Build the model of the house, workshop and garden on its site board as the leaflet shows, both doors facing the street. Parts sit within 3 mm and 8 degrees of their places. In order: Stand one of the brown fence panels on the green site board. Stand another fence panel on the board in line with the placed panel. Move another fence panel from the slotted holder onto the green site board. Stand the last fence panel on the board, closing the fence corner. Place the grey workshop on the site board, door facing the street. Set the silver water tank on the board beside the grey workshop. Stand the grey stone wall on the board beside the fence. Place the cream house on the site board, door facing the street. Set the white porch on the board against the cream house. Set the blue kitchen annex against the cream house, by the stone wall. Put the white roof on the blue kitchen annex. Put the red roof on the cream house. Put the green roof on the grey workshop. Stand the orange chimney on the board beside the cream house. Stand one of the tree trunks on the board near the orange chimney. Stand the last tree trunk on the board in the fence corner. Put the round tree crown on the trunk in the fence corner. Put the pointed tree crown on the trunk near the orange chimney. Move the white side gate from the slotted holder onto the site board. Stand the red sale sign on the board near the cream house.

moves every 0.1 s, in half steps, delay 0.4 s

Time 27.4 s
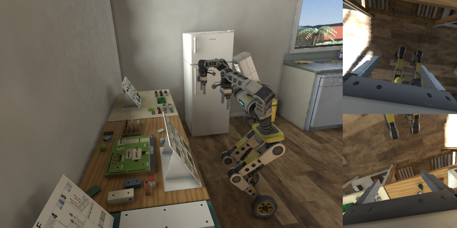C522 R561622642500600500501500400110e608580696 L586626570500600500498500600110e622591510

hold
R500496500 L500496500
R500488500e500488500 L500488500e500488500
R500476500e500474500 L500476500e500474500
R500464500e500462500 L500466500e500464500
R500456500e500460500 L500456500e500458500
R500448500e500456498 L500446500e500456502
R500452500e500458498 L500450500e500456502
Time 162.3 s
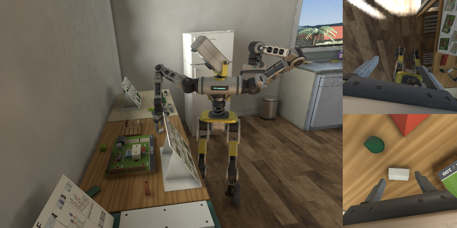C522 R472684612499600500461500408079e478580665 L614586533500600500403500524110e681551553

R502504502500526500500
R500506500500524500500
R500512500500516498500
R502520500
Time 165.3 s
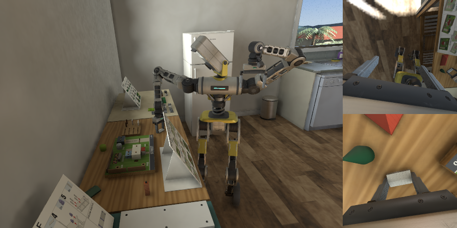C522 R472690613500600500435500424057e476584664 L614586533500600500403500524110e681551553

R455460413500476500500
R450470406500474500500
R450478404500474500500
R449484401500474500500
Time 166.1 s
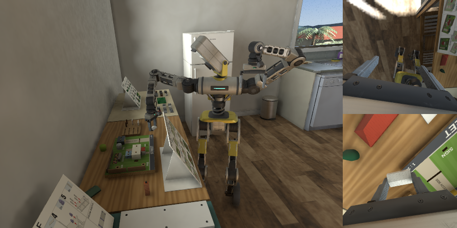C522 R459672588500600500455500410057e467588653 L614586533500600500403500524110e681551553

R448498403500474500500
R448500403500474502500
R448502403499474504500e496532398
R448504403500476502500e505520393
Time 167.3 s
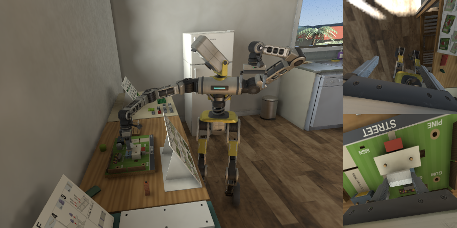C522 R428671527501600500508500400057e460610591 L614586533500600500403500524110e681550553

hold
hold
R500508500
R502518500
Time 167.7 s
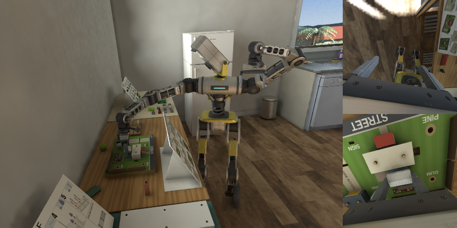C522 R426673524500600500509500400057e463611585 L614586533500600500403500524110e681550553

R502520500
R500516500
R498512500
R500510500
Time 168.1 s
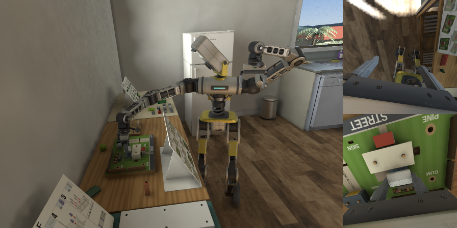C522 R426674524499600500509500400057e463611585 L614586533500600500403500524110e681550553

R500510500
R500510500
R500504500
hold
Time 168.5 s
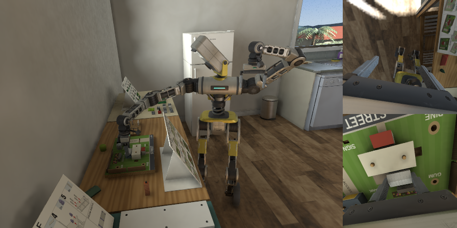C522 R426678524500600500509500400057e463613585 L614586533500600500403500524110e681550553

hold
R500502500500500498511
hold
hold
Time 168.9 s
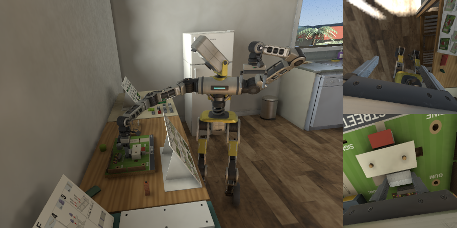C522 R426679524499600500509500400057e464613585 L614586533500600500403500524110e681550553

hold
R500496500
R500484500
R499468504
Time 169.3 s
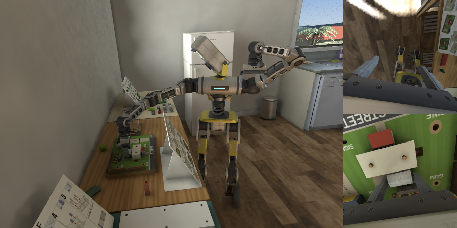C522 R426679524500600500509500400068e464613584 L614586533500600500403500524110e681550553

R502456523500496500500
R506454544500490500500
R515468564501478496500
R523486575501468494500
R528496580503464492500
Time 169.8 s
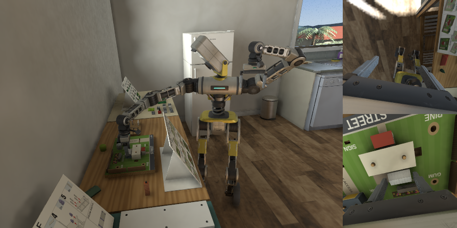C522 R426676524500600500509500400068e463612585 L614586533500600500403500524110e681550553

R533500579503464492503
R538502574503462492500
R542504571503462492503
R546506569503462492500
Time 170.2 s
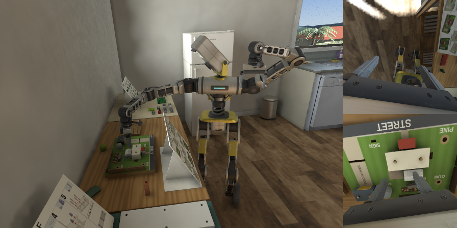C522 R429669537502600500524500403068e457608602 L614586533500600500403500524110e681550553

R549506566505464493500
R554508563505464493500
R556508559505462495505
R559508555505462495500
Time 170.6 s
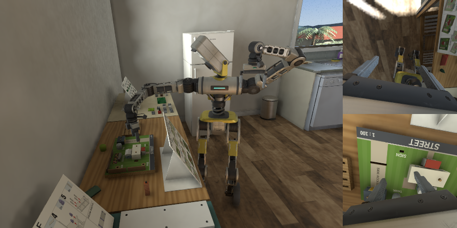C522 R437669553506600504550500413074e456604619 L614586533500600500403500524110e681550553

R562508552505464495500
R565506546505464495500
R568506541507464495500e506492523
R571508537507464497500e505498517
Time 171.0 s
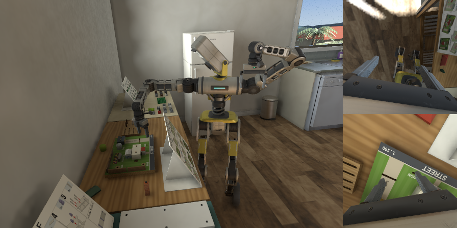C522 R448670567508599509572500431079e457600631 L614586533500600500403500524110e681550553

R573508534507464497500
R574508528507462497500
R575510524507462497500
R576510518507464497500
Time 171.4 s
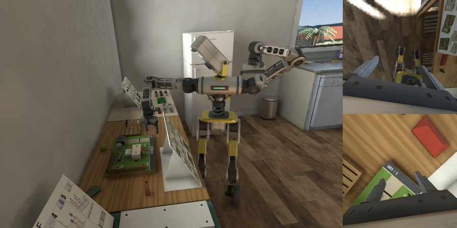C522 R462672577508599515588500453079e459596638 L614586533500600500403500524110e681551553

R575510513506466499500
R570512508506472499500
R564514505504480499500
R547516500502488498500
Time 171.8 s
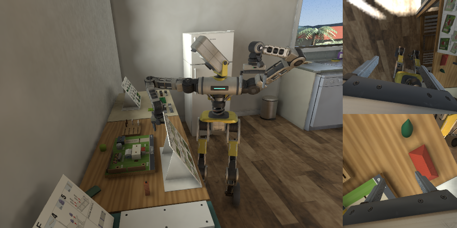C522 R479674583504598521598501480079e459597638 L614586533500600500403500524110e681551553

R529514499
R513508498
R502502498500500500500
R500500500
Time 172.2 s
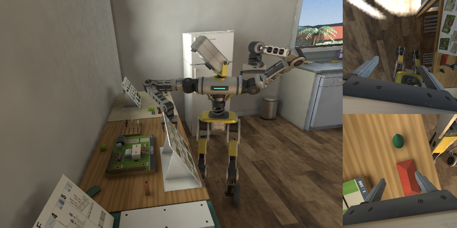C522 R494676585499597525600500501079e457602629 L614586533500600500403500524110e681551553

hold
R500504500
R500516502
R500530502
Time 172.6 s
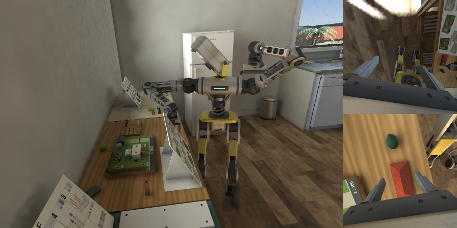C522 R498678585499597526600500503079e456604626 L614586533500600500403500524110e681551553

R500536502
R500534500
R500528500
R500522500
R500514500
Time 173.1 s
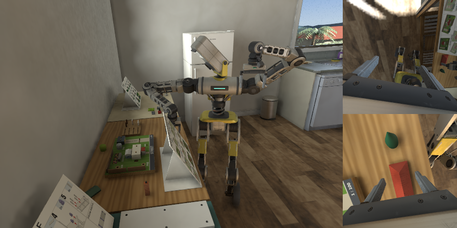C522 R498682585499597526600500503079e456605625 L614586533500600500403500524110e681551553

R500508498
hold
hold
R500500502500500500460
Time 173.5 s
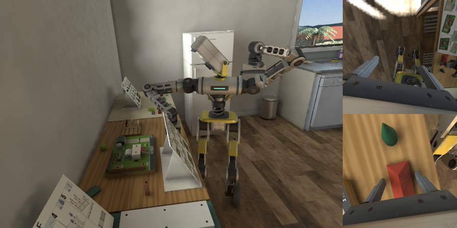C522 R498688586499597526600500503079e456607623 L614586533500600500403500524110e681551553

R500500502500500500460
R500500500500500500460
R500500500500500500490
R500500500500500500490
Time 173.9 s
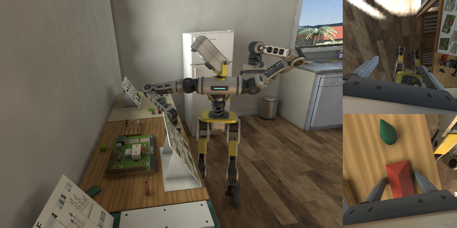C522 R498689585499597526600500503079e456608623 L614586533500600500403500524110e681551553

R500500500500500500490
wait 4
R498482500
R494466499500504500500
R482458499500514500500
R467460500500526500500
